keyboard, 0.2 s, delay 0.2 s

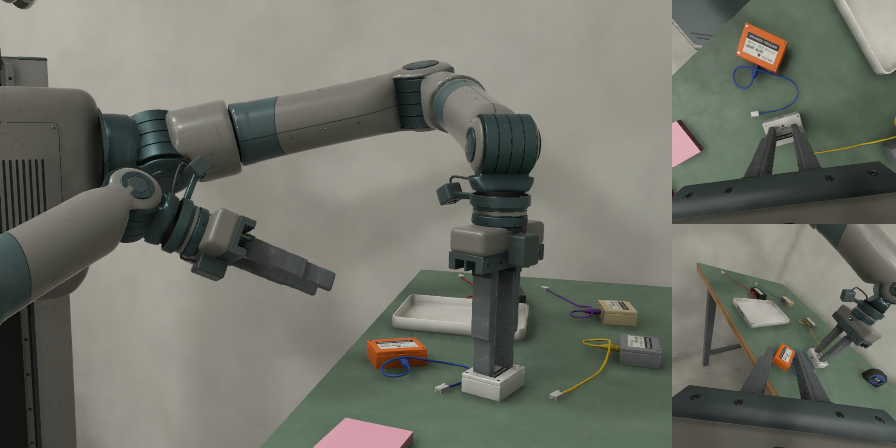R -24 212 899, 86 42 28, 43 -34 -84, 39. L 192 287 812, 0 100 0, 73 0 69, 29. Camera 323, 0 15 99, 100 -1 0

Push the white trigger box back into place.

L> d12 w19 q8
